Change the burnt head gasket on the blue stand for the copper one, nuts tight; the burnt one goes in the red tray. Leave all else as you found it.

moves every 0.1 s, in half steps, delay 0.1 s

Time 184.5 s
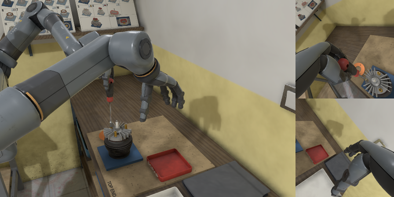C525 R504578403500600500569500573096t517487622i529606623m506607625r482607621e427551322 L455593488500600499504499400023t516473623i526430625m506437623r487458557e386525517

L499500498502480499500t504486496r500499500
hold
L498500505
hold
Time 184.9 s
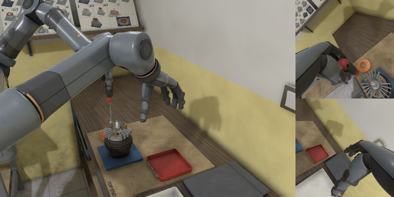C525 R504578403500600500568500573096t517487622i529606623m506607625r482607621e427551322 L455593487500600500532500405023t516473623i526430625m506437623r486457557e388521507

hold
L502500499
hold
L499502503
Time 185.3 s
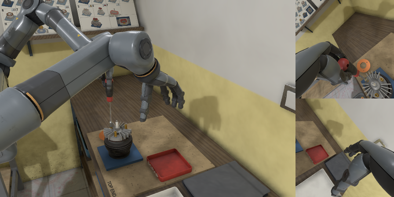C525 R504578403500600500568500573096t517487622i529606623m506607625r482607621e427551322 L455593488500600500531500405023t517473623i526430625m506437623r486457557e388521508

hold
hold
Lt503488497i499511497e498492488
L502502499500510500500t502495499i500505499m500501500e491482482
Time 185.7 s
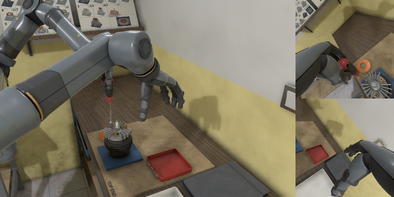C525 R504577403500600500568500573096t517487622i529606623m506607625r482607621e427551322 L455593488500600500531500405023t517473623i526430625m506437623r486457557e388521508

L502502499500550500500t500501500i500499500m500499500e469478505
L500502500500594500500i500499500
L497502504500614500500t500501500i500498500m500498500
L497500504497620499500t500502500i500498500m500497500
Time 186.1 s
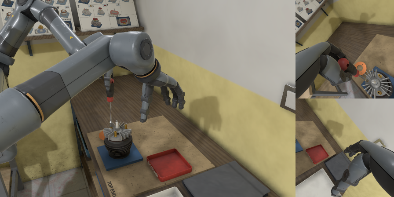C525 R504578403500600500568500573096t517487622i529606623m506607625r482607621e427551322 L455593487500600500496500400026t517475623i526428625m506436623r486457557e382517510

L499500503497620499500t500504500i500496500m500495500
L501502502500618500500t500507500i500496500m500492501r500502504
L502502499500620500500t500505500i500499499m500493501r500503506e420552576
L499500498497618499500m500495501r500502507
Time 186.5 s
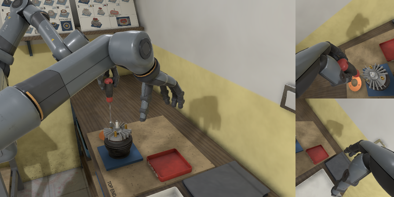C525 R504577403500600500568500573096t517487622i529606623m506607625r482607621e427551322 L455593488499600500419500441035t517479623i526424625m506431623r486457558e365524529

L500498500497606499500i500501500m500497501r500501505
L501498502497594499500r500500504e468530526
L504498503497590499500
L503498501497588499500e512550527
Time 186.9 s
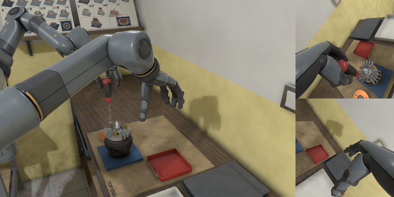C525 R504577403500600500568500573096t517487622i529606623m506607625r482607621e427551322 L455593488500600501401499517040t517482623i526424625m506425625r487460565e354533539

L502500499500590500500e534572534
L501502502501596502500e554580530
L499500503498606501500
L500500500496614502500t500495501i499506500m500506500
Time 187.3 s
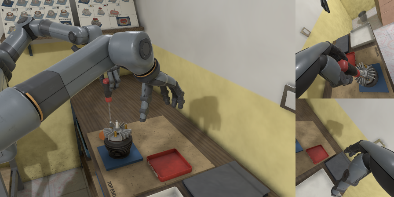C525 R504577403500600500568500573096t517487622i529606623m506607625r482607621e427551322 L455593488500600501434499575040t517482623i526425625m506425625r487460566e360546545

L501500497499620503500t500489501i499511500m500511500
L500500496499594503500t500496499i500502499m500502499
L501500497499544503500t500500499i500502500m500501500
L498500501501488502500t500498500i500503500m500501500e489490501
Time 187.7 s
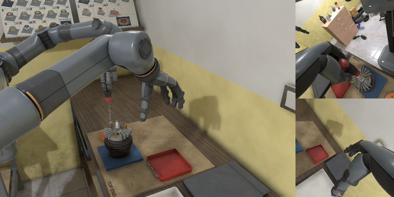C525 R504578403500600500569500573096t517487622i529606623m506607625r482607621e427551322 L455593488500600500507500600028t516476624i526430625m506433625r487460566e379556542

L495498503502438499500t501492499i499507499m500506499r500500499
L495498503502408499500t501485497i499508498m500507498r500500497
L496500502500398500500t502483496i499509498m500507498
L499500498500398500500r500500497e422462507
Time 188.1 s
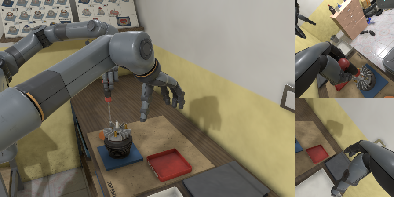C525 R504577403500600500568500573096t517487622i529606623m506607625r482607621e427551322 L455593488500600501473499596024t516474623i525432625m506436624r487460565e370553544

L501498497500400500500i499510497m500505498r500500497
L501500497502404499500i499511497r500500497
L499500498501406497500r500500497
L499498498501404497500r500500497
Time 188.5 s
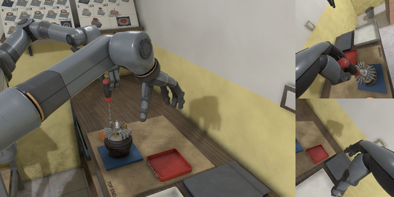C525 R504578403500600500568500573096t517487622i529606623m506607625r482607621e427551322 L455593488499600501415499553022t515473623i525432625m506437623r487460561e357545545

L500498500500400500500
L502500499502396499500t504485496r500499498e541470479
L504498498502396499500
L503498496502396499500e572462457
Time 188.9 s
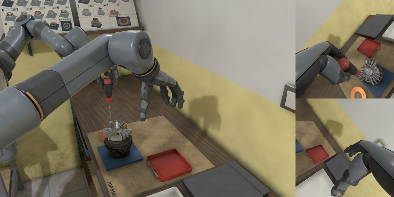C525 R504577403500600500568500573096t517487622i529606623m506607625r482607621e427551322 L455593488499600500402499482022t515473623i525432625m506437623r487459558e360541542

L502498499504394498500r500499499
L501498502504404498500
L502494499504442498500
L502486499e515484481
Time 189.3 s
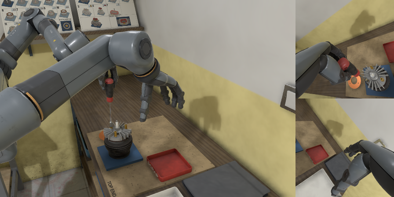C525 R504578403500600500569500573096t517487622i529606623m506607625r482607621e427551322 L455593488500600499440499420022t516473623i525432625m506437623r487458557e375534533

L501476502502496499500
L498466501
L499464503
L498462505500500500500
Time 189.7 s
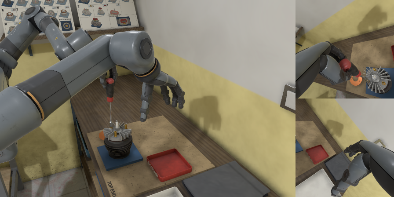C525 R504578404500600500568500573096t517487622i529606623m506607625r482607621e427551322 L455590488500600500447500415020t517472623i525432625m506439623r487458557e376532530

hold
L499500503
hold
Lt502485496i499512497m500503500r500499500
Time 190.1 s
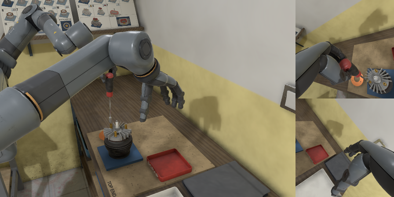C525 R504578403500600500568500573096t517487622i529606623m506607625r482607621e427551322 L455586489500600500447500415020t517472623i525432625m506439622r487458557e375531530

hold
hold
hold
L498500501
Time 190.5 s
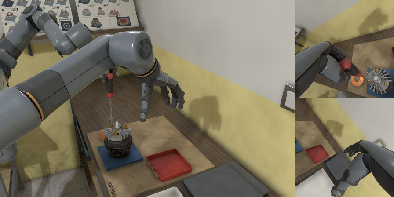C525 R504578403500600500568500573096t517487622i529606623m506607625r482607621e427551322 L455586489500600500447500415020t516472623i525432625m506439623r486457557e375531530

hold
hold
hold
hold
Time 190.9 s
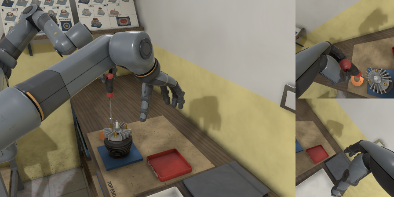C525 R504578403500600500568500573096t517487622i529606623m506607625r482607621e427551322 L455586489500600500447500415020t516472623i525432625m506439623r486457557e375531531

Rm500492500r500498500
Rm500470495r502475501
Ri500499500m500447475r505446485
Rm500449455r504442459
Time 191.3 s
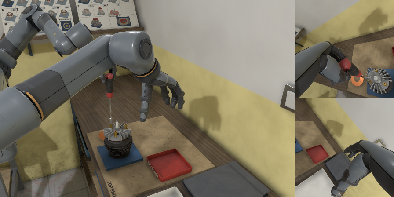C525 R504578403500600500568500573096t517487622i529606623m506595624r483599622e427551322 L455586489500600500447500415020t516472623i525432625m506439623r486457557e375531531

Rm500471458r502463447
Rm500491476r500487466
hold
Rr500500495
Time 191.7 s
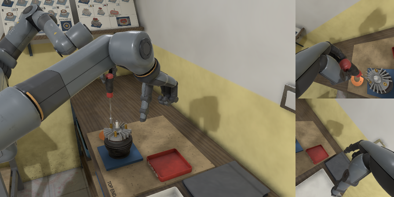C525 R504578403500600500568500573071t517487622i529605624m506544577r487540572e427551322 L455586489500600500447500415020t516472623i525432625m506439623r486457557e375531531

Rt500503501i499492502 L497494506500502500500
Rt500508502i499486502 L483480532500510500500
Rt500512502i499485501 L467470562500518500500
Rt500510501i499489500 L454478588500526500500
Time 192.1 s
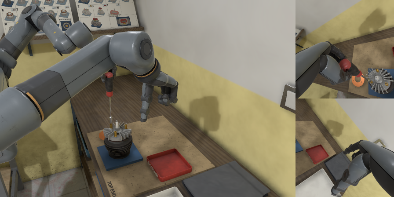C525 R504578403500600500568500573064t517490623i528597625m506544575r487540567e427551322 L454584492500600500445500417020t516472623i525432625m506439623r486457557e371531533

Rt500511500i499490500 L448492602500530500500e378536548
Rt500509500i499489500 L446500608498530501500e372542536
Rt500510500i499489500 L449500604498530501500
Rt500510500i499489500 L449500601500530500500
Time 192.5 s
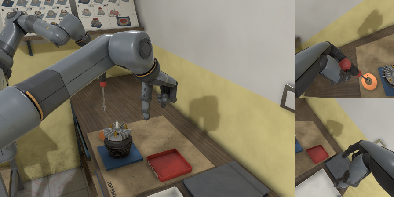C525 R504577403500600500568500573042t517504624i527582625m506544575r487540567e427551322 L443582513500600500429500430020t516472623i525432625m506439623r486457557e347539543

Rt500509500i499487500 L449498601502530499500
Rt500508500i499488500 L446498603500532500500
Rt500508499i500493499 L447498605500532500500
Rt500509499i500496499 L447500605500530500500
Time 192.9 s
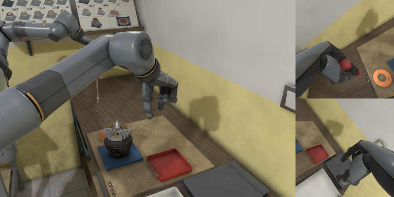C525 R504578403500600500568500573023t517515624i525567625m506544575r487540567e427551322 L432582535500600500414500449020t516472623i525432625m506439623r486457557e323549543

Rt500511500 L449500604501530502500
Rt500499500i500499500m500500499 L450498603503532501500
Rt500509498i499488497m500500498r500500498 L450498603502532499500
Rt500502500i500500501m500500499r500499500 L447498605500532500500e489512497
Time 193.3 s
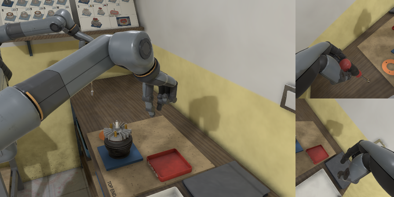C525 R504577403500600500568500573012t517525624i525563625m506544575r487540567e427551322 L421582558500600500405500470020t516472623i525432625m506439623r486457557e311554539

Rt499504500i500503501r500500501 L453500595501528502500
Rt500500501i501505501m500500501r500500501 L473500555503516501500
Rt500502500i500502500 L491500516501506502500
hold
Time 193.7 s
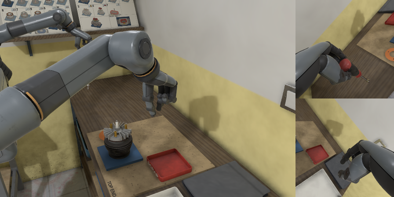C525 R504577404500600500568500573008t517528623i525562625m506544574r487540567e427551322 L412582577500600500401500488020t516472623i525432625m506439623r486457557e310555539

L502496495
L501498497502500499500
hold
Lt503486497m500503498
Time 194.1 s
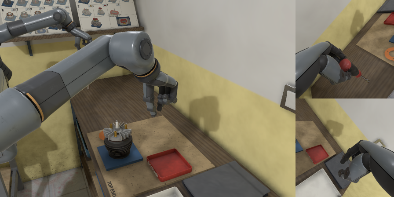C525 R504578403500600500568500573007t517530623i525562625m506544575r487540567e427551322 L412582576500600500401500489020t516472623i525432625m506439623r486457557e310555539

R498500501
hold
hold
hold
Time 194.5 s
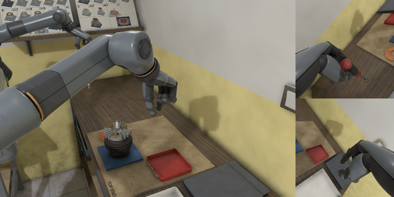C525 R504578403500600500568500573007t517530623i525562625m506544575r487540567e427551322 L412582577500600501401500488020t517472624i525432625m506440623r486457557e310555539

R497502506500504500500
R478518532500522500500
R461536559498540501500
R451548575498550501500
